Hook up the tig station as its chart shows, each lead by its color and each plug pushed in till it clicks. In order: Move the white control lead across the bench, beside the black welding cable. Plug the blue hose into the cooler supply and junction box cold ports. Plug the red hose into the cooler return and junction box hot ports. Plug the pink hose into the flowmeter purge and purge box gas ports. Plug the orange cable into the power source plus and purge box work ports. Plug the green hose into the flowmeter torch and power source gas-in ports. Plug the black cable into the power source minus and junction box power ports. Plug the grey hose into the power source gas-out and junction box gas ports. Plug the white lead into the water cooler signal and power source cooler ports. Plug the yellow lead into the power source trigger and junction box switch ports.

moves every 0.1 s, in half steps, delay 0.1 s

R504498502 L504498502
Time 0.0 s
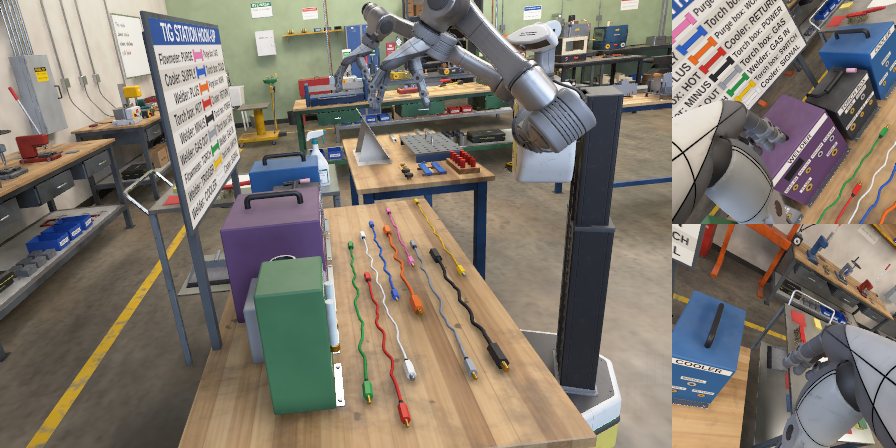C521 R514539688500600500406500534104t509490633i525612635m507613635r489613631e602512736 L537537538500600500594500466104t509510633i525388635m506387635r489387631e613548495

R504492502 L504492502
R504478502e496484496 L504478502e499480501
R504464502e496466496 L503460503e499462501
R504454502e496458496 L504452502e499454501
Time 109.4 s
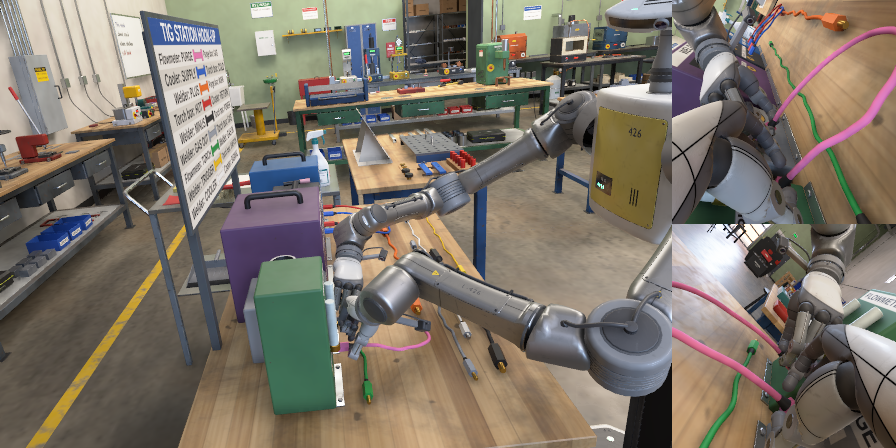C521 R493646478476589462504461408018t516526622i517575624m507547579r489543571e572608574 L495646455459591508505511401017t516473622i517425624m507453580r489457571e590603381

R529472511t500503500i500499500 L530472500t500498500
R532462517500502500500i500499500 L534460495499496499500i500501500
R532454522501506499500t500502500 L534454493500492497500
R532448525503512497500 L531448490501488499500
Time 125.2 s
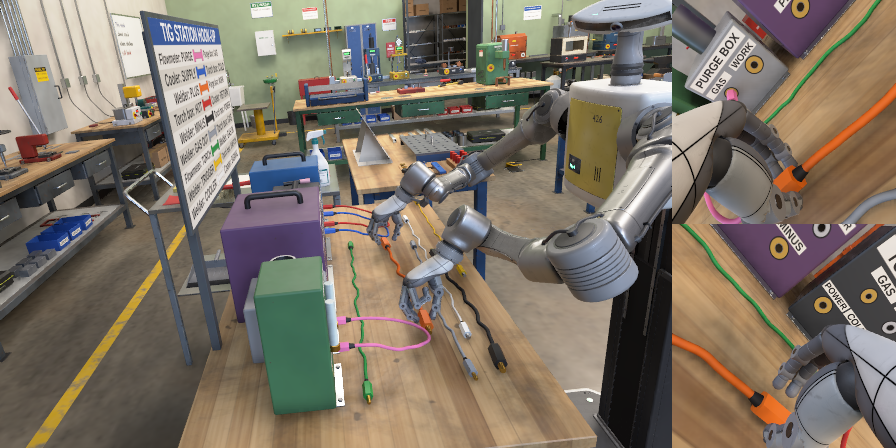C521 R528653606498598521401500489036t514524634i526576636m507577635r489543571e616616662 L538652489500598480600500501021t515469634i526431635m506431635r489453560e593587416

R503518500t501504500i500496500m500496500 Lt500473490
R503510500t501505500i500494500m500495500 Lt500473490
Rt501505500i500494500m500495500 Lt500473490
Rt501504500i500494500m500495500 Lt500473490
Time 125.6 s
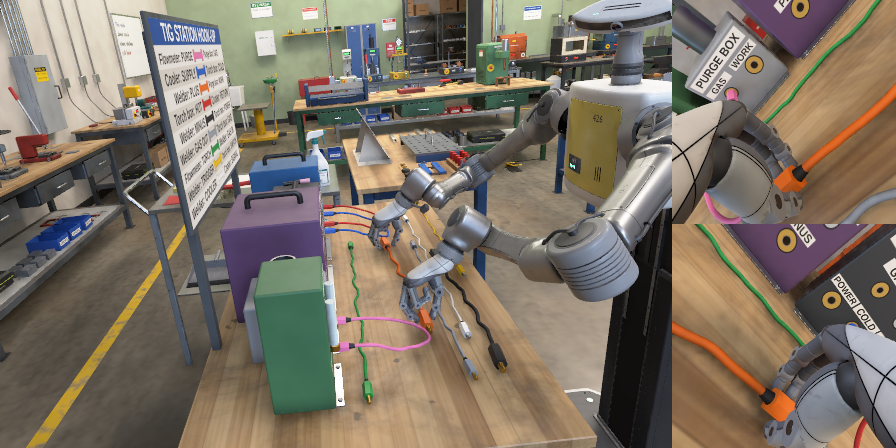C521 R528657606498598521401500489027t515529634i526572636m507573636r489543571e617618661 L538652489500598480600500501021t515469634i526431635m506431635r489453560e594587416

Rt501504500i500494500m500495500 Lt500473490
Rt500504499i500497499m500498499 Lt500473490
Rt501515496i499493497m500494497r500500498 Lt500473490
R503500500t502525492i498488496m499489495r500500497 Lt500473490
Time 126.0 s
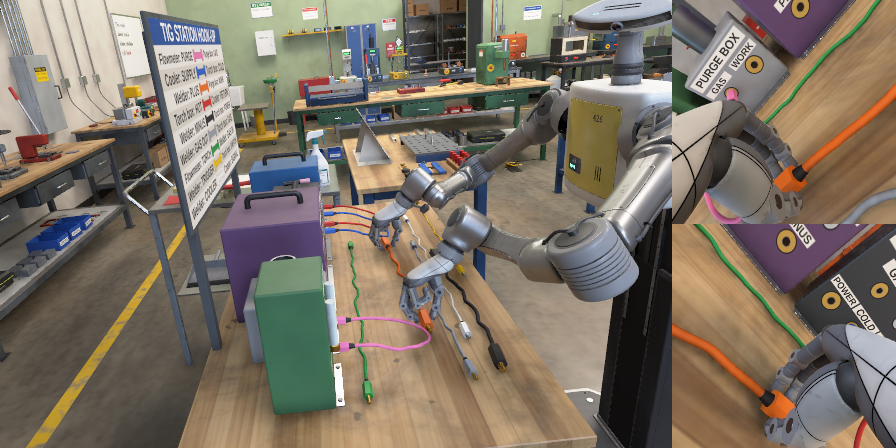C521 R528657606498598521401500489023t515530634i526569635m507570635r489543571e617618661 L538652489500598480600500501021t515469634i526431635m506431635r489453560e594587416

R503492500t503528490i498487496m499487495r500500497 Lt500473490
R501478499t503528490i498486496r500500497 Lt499473490
R500468500t502520494i498490497m500490497r500500497 Lt499473490
R503470500t501519494m500491497r500500497 Lt499473490
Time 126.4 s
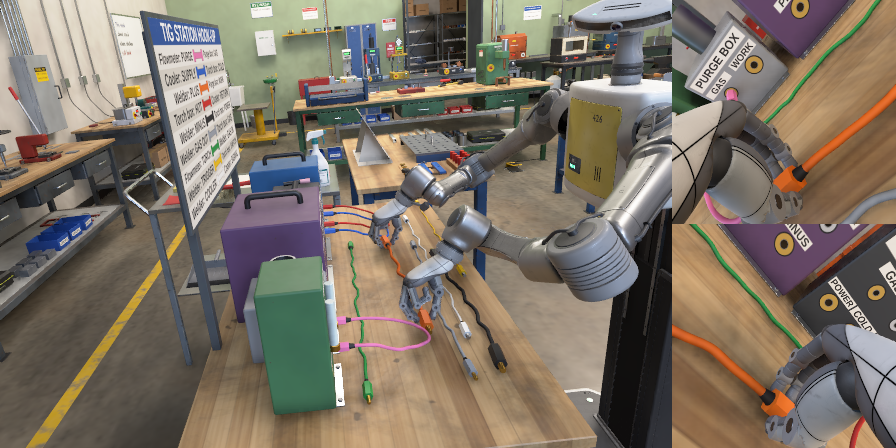C521 R528654606498598521401500489022t515531634i526569635m506570635r489543566e616617661 L538652489500598480600500501021t515469634i526431635m506431635r489453560e593587416

R503478500t502521493m500490496r500501497 Lt499473490
R501488499t502524492i499488496m500489495r500501497 Lt499473490
R501494499t502526491i499487496m500488495r500501497 Lt499473490
Rt502528490i498486496m499487495 Lt499473490
